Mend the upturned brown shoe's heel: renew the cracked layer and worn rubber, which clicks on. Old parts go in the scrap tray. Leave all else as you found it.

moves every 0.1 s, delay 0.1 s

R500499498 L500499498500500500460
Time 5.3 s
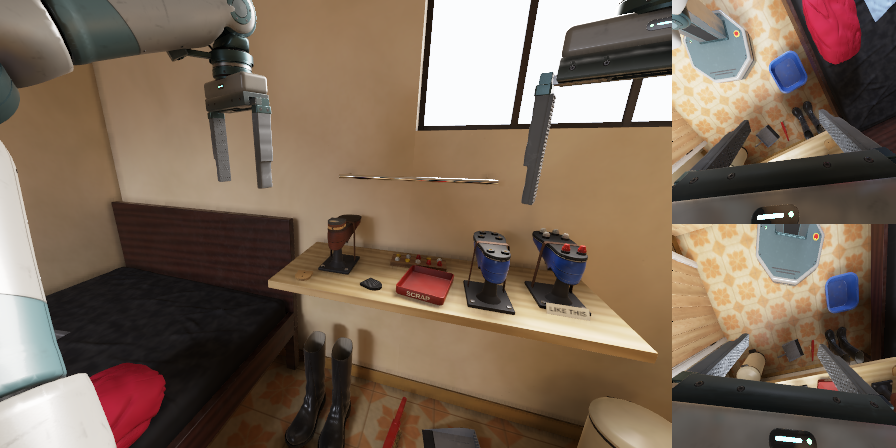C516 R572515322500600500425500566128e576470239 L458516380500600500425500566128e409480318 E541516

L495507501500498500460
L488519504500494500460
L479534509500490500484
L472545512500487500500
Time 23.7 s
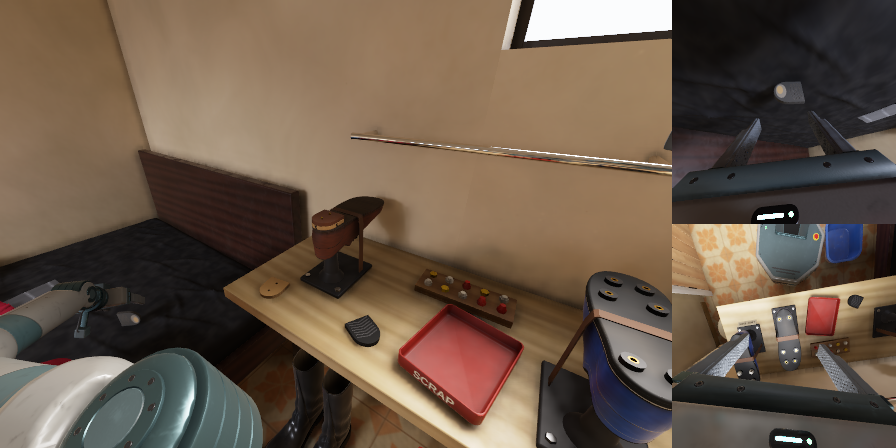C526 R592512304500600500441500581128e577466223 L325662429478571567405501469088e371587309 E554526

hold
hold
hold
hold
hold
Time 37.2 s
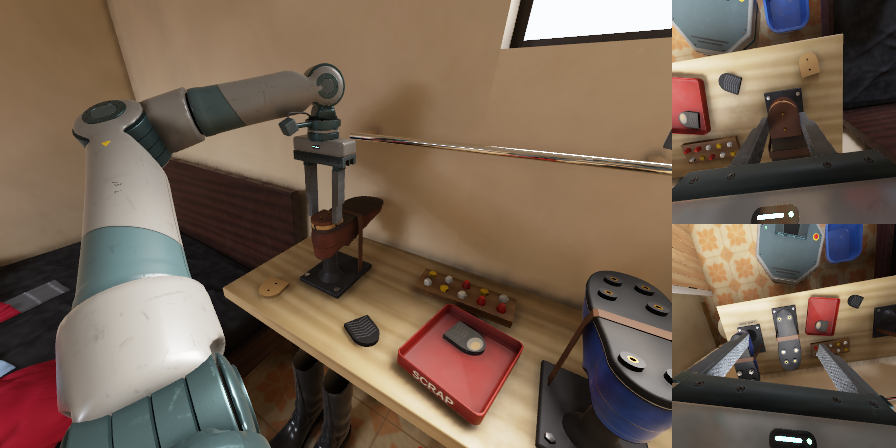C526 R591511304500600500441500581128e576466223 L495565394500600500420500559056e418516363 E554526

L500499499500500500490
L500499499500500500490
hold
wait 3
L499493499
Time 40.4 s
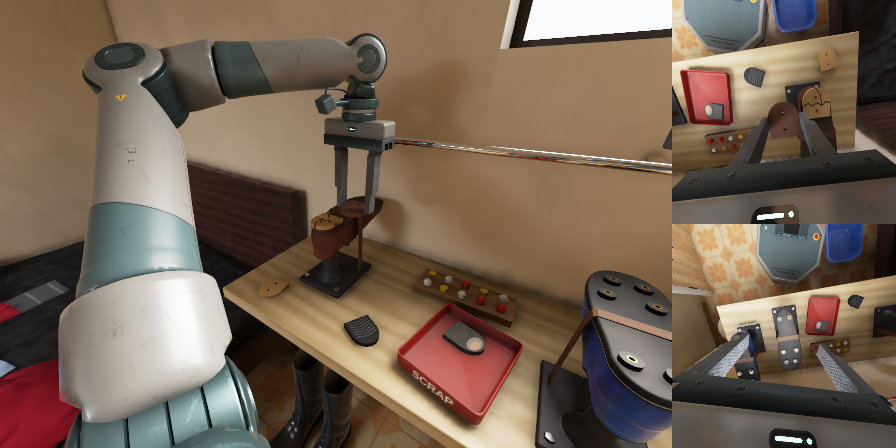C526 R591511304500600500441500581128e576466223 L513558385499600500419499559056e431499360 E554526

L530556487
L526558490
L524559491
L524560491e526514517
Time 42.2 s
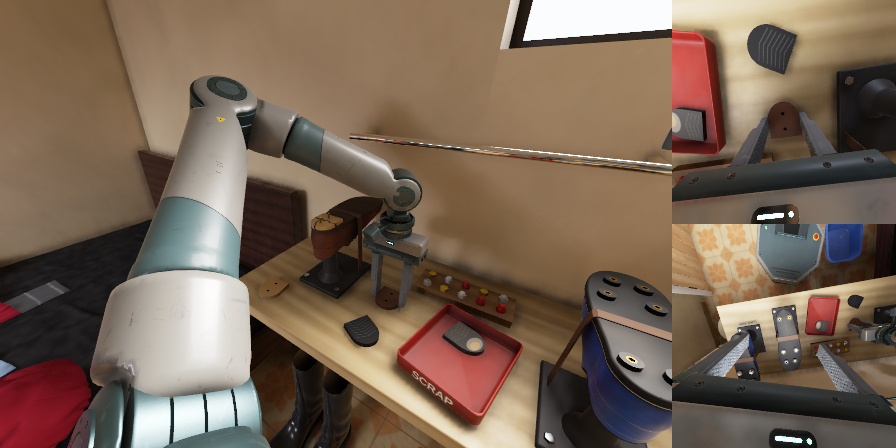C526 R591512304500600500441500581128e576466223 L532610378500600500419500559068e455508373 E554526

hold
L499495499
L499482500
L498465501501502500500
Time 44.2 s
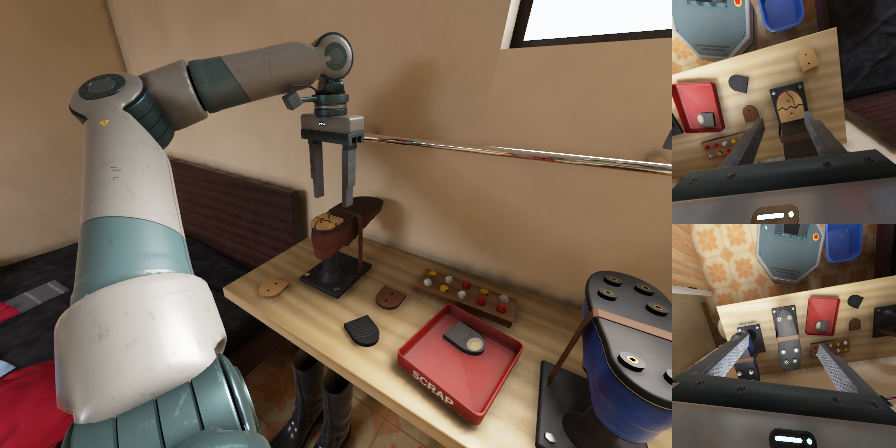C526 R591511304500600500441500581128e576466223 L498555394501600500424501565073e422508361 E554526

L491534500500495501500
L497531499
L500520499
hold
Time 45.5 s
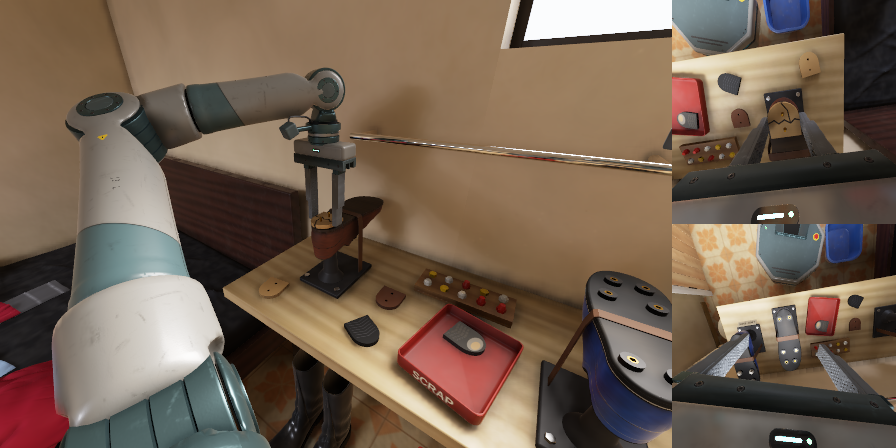C526 R591512304500600500441500581128e576466223 L495566394500600500419500559056e418514362 E554526

L500478498
L499485499
hold
hold
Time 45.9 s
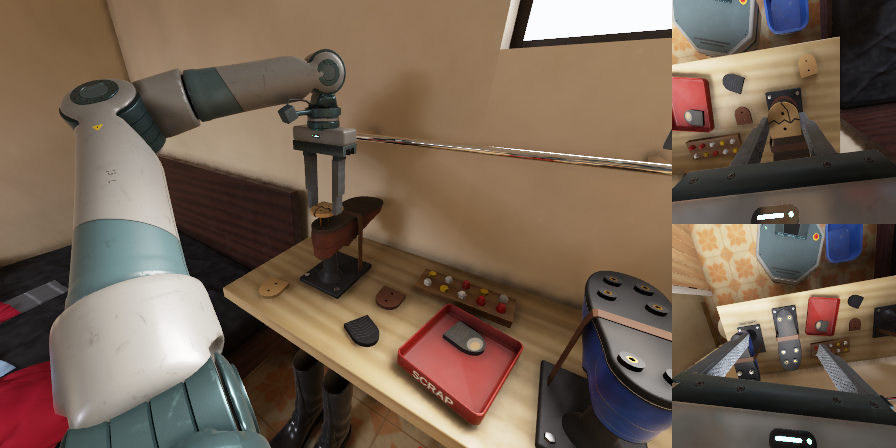C526 R591511304500600500441500581128e576466223 L495560394500600500419500559056e419510360 E554526

hold
hold
L503484495
L506472491500501500500
L515471482500502500500
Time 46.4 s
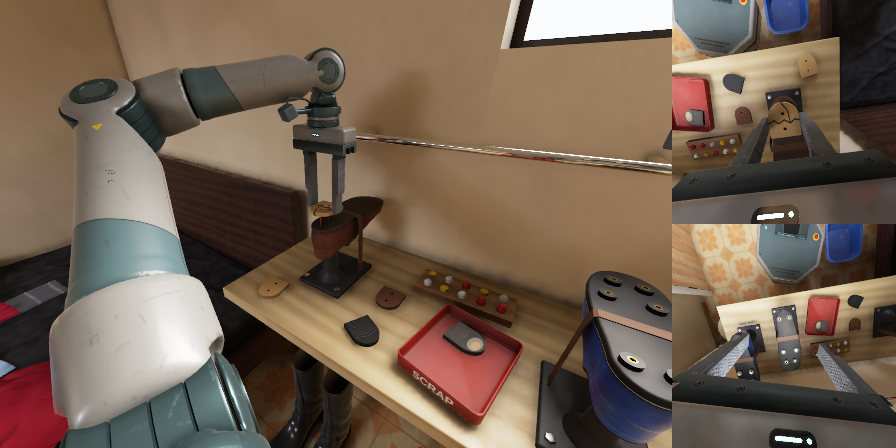C526 R591511304500600500441500581128e576466223 L495558394500600500419500559056e419509360 E554526

L523484472500503500500
L532503462500504500500
L536518457500505500500
L538528455500505499500
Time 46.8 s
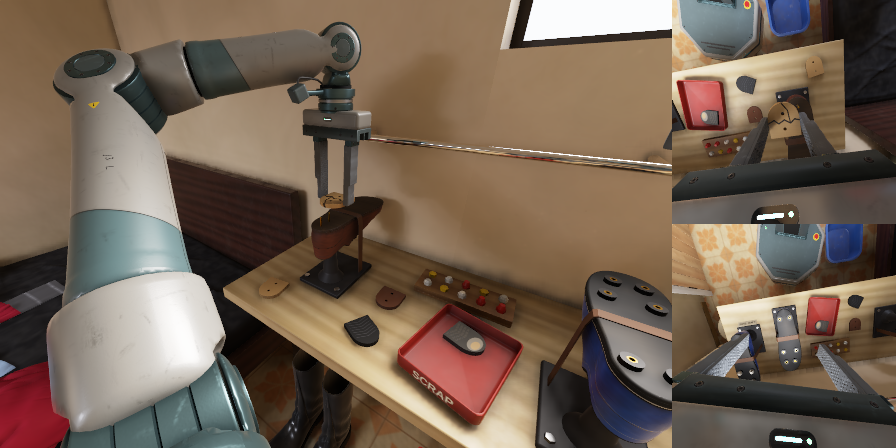C526 R591511304500600500441500581128e576466223 L502552386499600500421499562056e424500357 E554526

L539532455499504499500
L539533454499504499500
L539534454499504499500
L540533454500504499500
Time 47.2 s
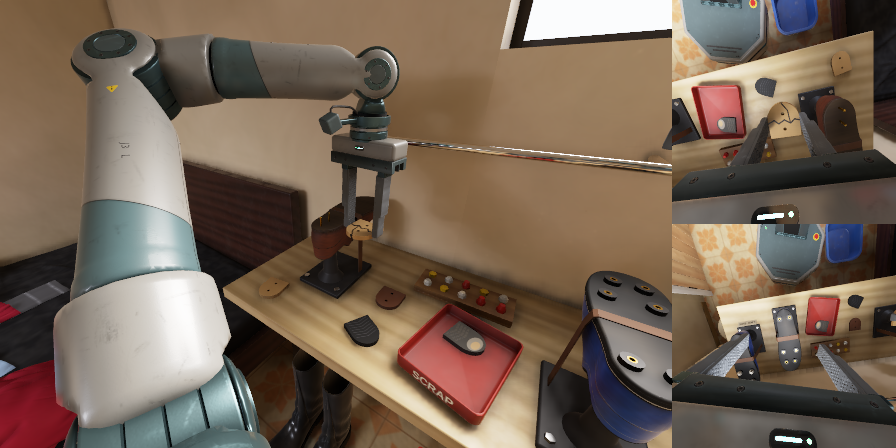C526 R591511304500600500441500581128e576466223 L516563371499600500425499566056e433495357 E554526

L540532454499504499500
L540532454499503499500e548486503
L540533454499503499500e551495508
L539535455499504499500e553508517
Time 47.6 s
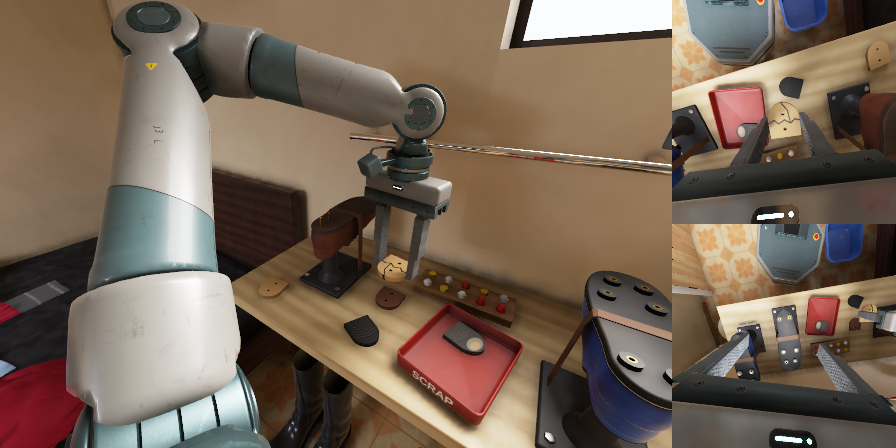C526 R591512304500600500441500581128e576466223 L530575355499600500428499570056e448488357 E554526

L539536456499504498500e555519523
L537539459499504498500e556529527
L532543463e556530523
L522547474500502499500e546531520
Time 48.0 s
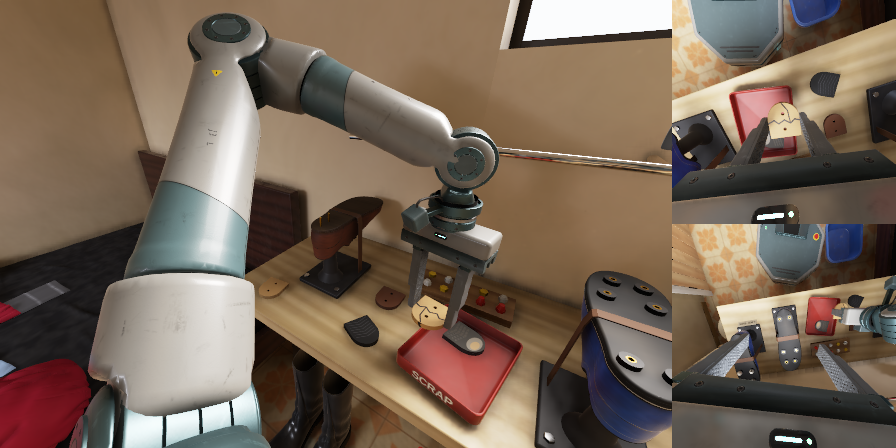C526 R591512304500600500441500581128e576466223 L544588340499600500432499573056e468492364 E554526

L512548485e533535521
L505541493e520532519
L502531497e513523513
L501517499e507511506
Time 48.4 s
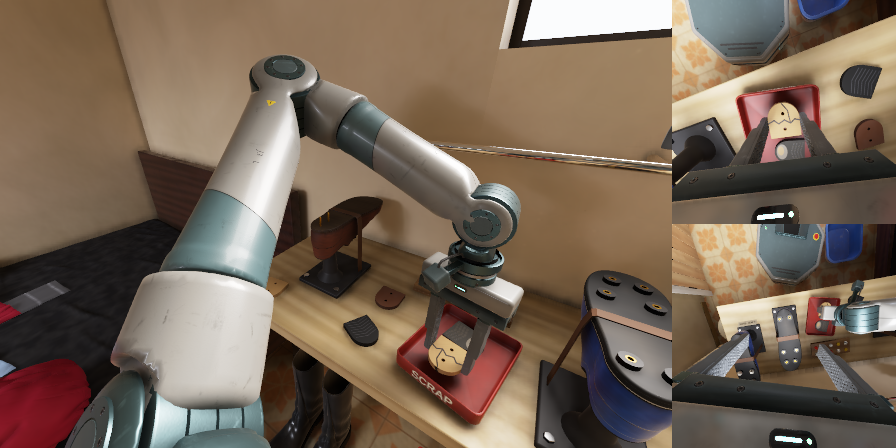C526 R591512304500600500441500581128e576466223 L549604333499600500433499574056e482503370 E554526

Le503504502
hold
L500500499500500500500
hold
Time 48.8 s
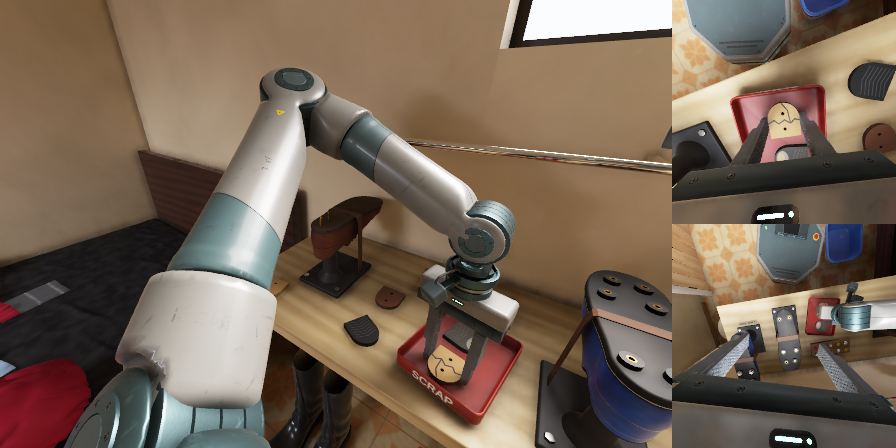C526 R591511304500600500441500581128e576466223 L550609333500600500433500574056e484505372 E554526

L500500499500500500513
hold
hold
hold
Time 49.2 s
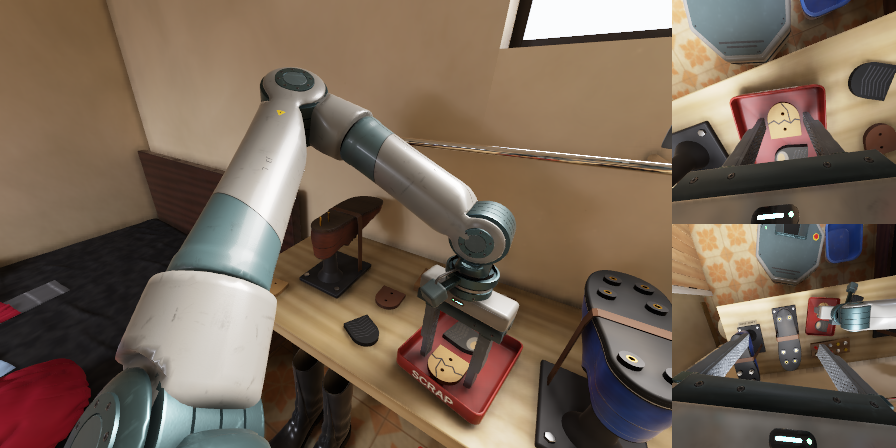C526 R591511304500600500441500581128e576466223 L550609333500600500433500574069e484505372 E554526

L499496499500500500504
L499484499
L498470500
L492458503
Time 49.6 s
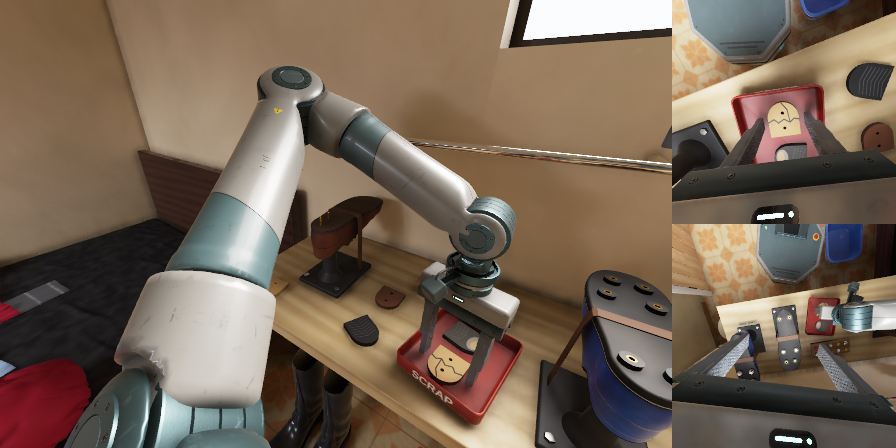C526 R591511304500600500441500581128e576466223 L550606333500600500433500574073e483505371 E554526

L483454508501499499500
L469461517501498499500e448500502
L457472524501497499500e437513507
L449485529501496499500e431525509
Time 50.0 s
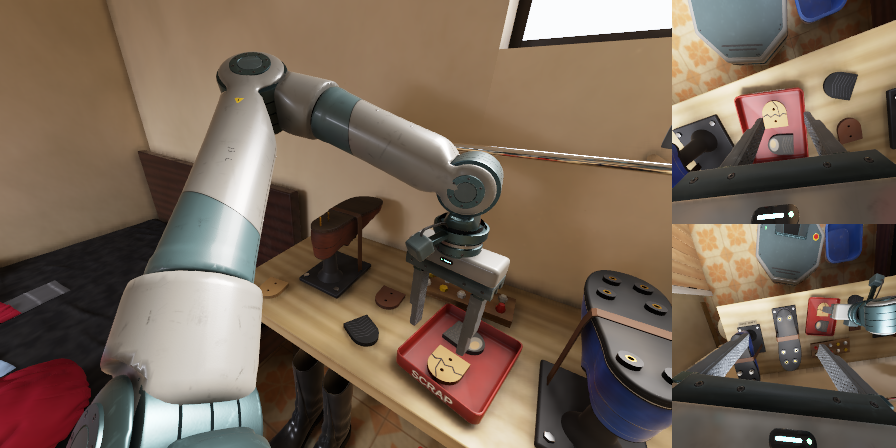C526 R591511304500600500441500581128e576466224 L542592338501600501432500573073e470500370 E554526

L445494531502496499500e429533508
L444500531502496499500e430542506
L443503531502497500500e432550504
L444504531502496500500e435560502
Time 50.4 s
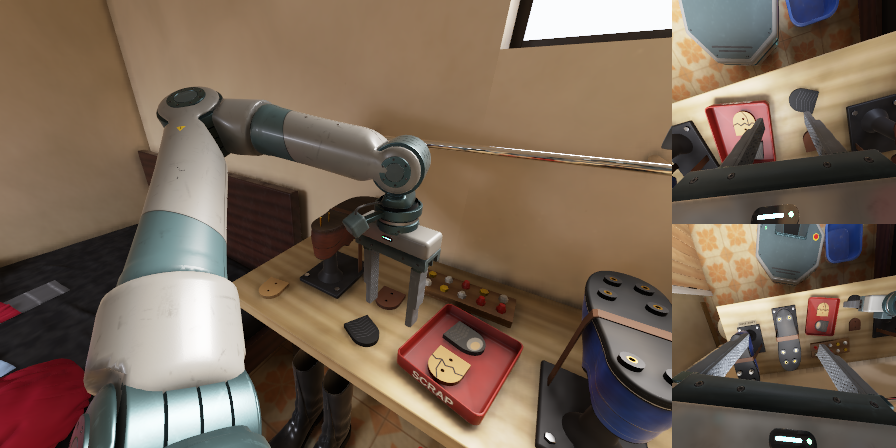C526 R591511304500600500441500581128e576466223 L524590349504600502428501570073e444512373 E554526

L444505532502496500500
L444505532502496500500
L443505532502496501500
L443505532502498500500
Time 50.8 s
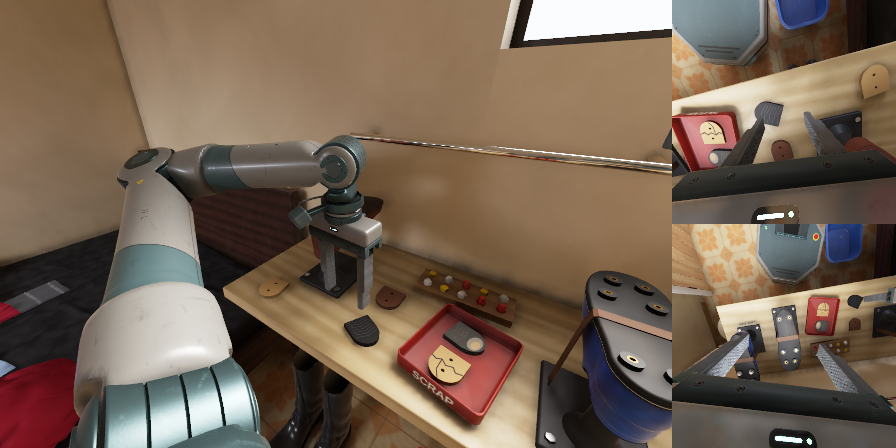C526 R591511304500600500441500581128e576466223 L504591360505600503425502567073e421536372 E554526

L446506531e472586487
L458506523e481559487
L471504515502499502500e484525488
L480502510e487506490
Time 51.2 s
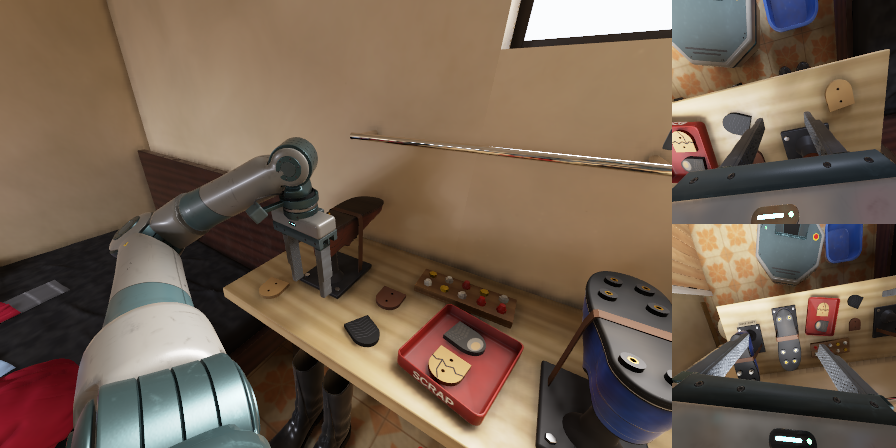C526 R591512304500600500441500581128e577466223 L487594370507600504425502566073e410566368 E554526

L484500509e485499490
L485501509501499501500e486501490
L485501508e487501490
L485501508500499500500e488503490
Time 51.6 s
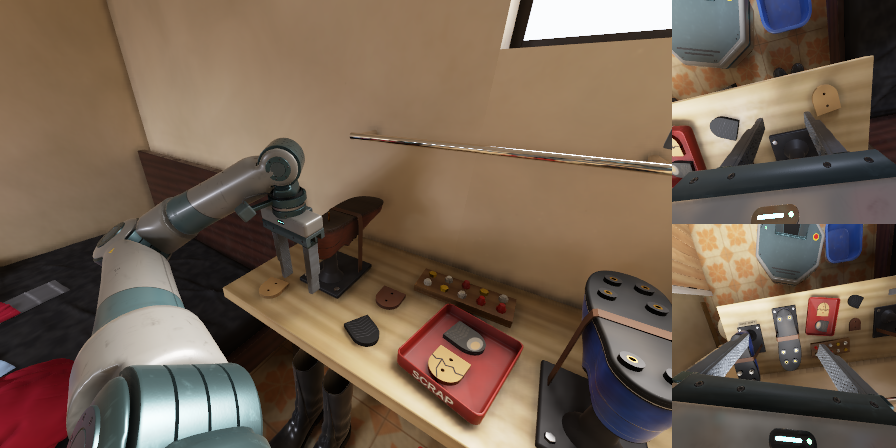C526 R591511304500600500441500581128e576466223 L481594374505600506424500565073e404568364 E554526

L481501511500497500500e487501488
L473502518499493501500e482499484
L465505523498489502500e479499481
L464511525496486503500e482500483
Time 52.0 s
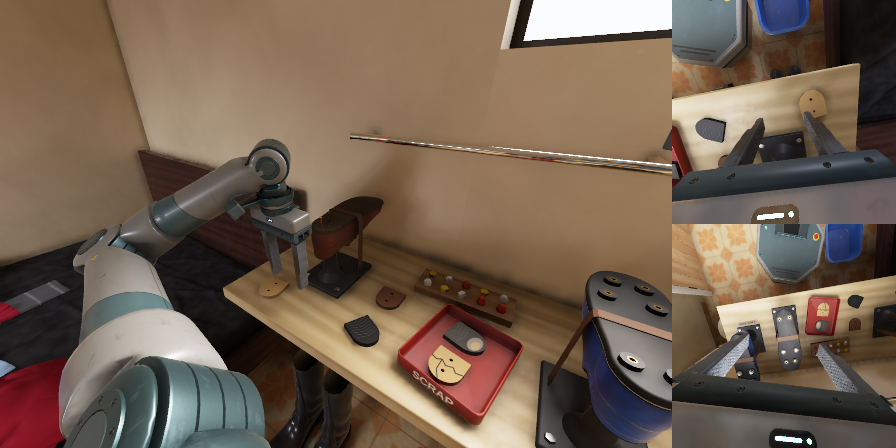C526 R591512304500600500441500581128e576466223 L473595379504600505421501561073e399569360 E554526

L466518524496485503500
L476521518497488503500e493510491
L486519510499493502500e498513495
L495513504500497501500e500511498
